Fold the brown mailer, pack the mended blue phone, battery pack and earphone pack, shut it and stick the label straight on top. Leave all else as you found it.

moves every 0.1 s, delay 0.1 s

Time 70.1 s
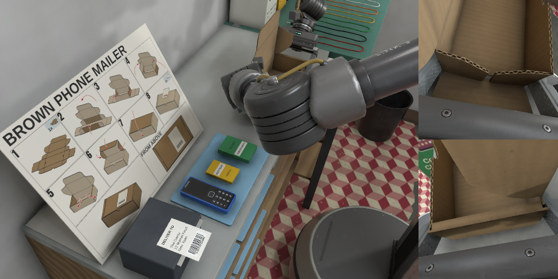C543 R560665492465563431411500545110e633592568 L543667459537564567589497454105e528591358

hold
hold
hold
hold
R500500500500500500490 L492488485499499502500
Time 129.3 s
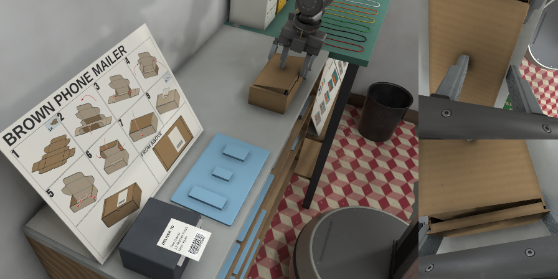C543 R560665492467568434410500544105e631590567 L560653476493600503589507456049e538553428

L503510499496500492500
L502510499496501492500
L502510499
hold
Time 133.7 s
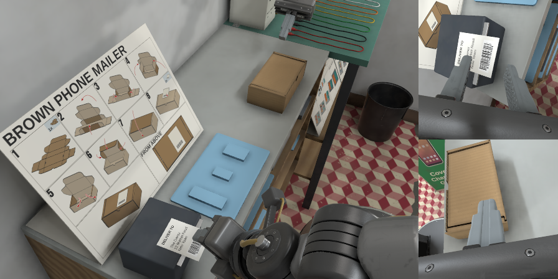C543 R555641501463558427411500545000e636580574 L502644333459574553573562470042e583559282

R501500500
R501500500499500500500
hold
hold
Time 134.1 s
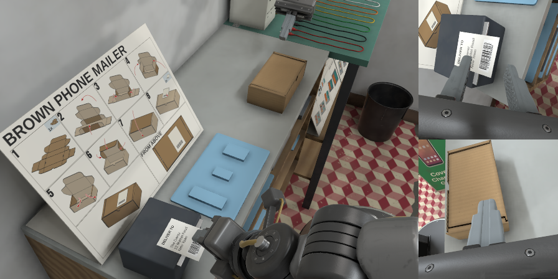C543 R555641501463557427411500545000e637580574 L501644333459574553573562470042e582559282

hold
L496509506
L492517512500499500500
L488517513
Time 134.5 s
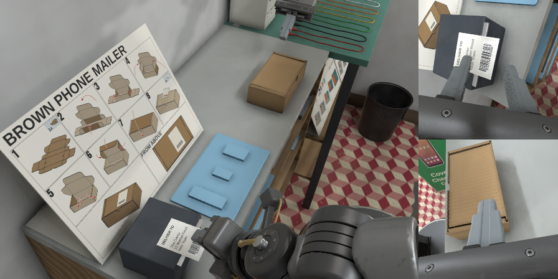C543 R555641501463557427411500545000e637581574 L501646335459574554573562470042e581559282

L487512509
L491506505
hold
hold
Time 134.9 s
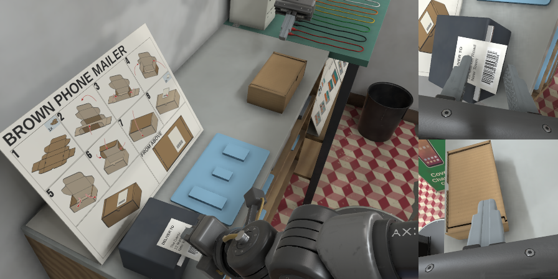C543 R554641501463557427411500545000e637581574 L496650338459574553573562471042e573559286

L501500500500500500460
L500500500500500500460
L500500500500500500460
L500500500500500500468
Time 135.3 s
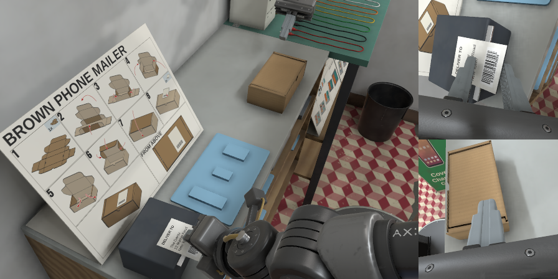C543 R555641501463557427411500545000e637581574 L496650338459574553573562471025e572559286

hold
hold
L500507500
L496501502
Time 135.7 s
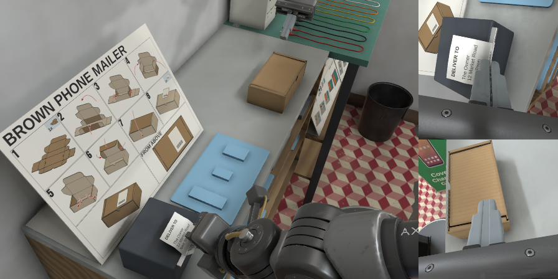C543 R555641501463557427411500545000e637581574 L496648338458573554572563471000e573558286

L491494504
L488487505
L490482504
L493479504e500496499
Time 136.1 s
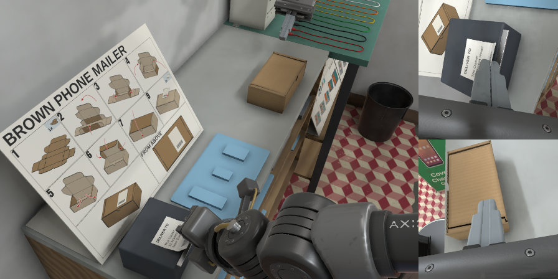C543 R554641501463557427411500545000e637581574 L493645339459574553573561471000e572558286

L494478503e501495498
L498479501e505496496
L499481500
L500487500
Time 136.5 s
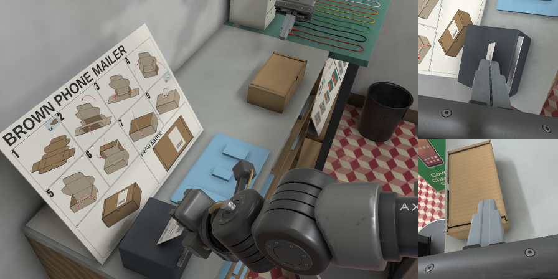C543 R555641501463557427411500545000e637580574 L491637340459574553573562471000e573557286

hold
hold
hold
L507499521498501498500
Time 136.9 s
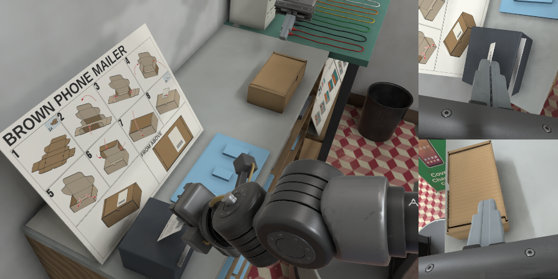C543 R555641501463557427411500545000e637580574 L491634340459574553573562471000e575556285

L514497541496501496500
L518496554495501494500
L519496554494501494500
L519497553494501494500
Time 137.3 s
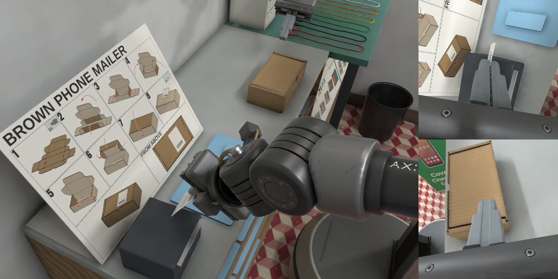C543 R555641501463557427411500545000e637580574 L496633356464579550576555467000e570556287

L518497552495501494500
L518497552495502494500
L518496553495502494500
Re500500500 L517496553495501494500e457491538
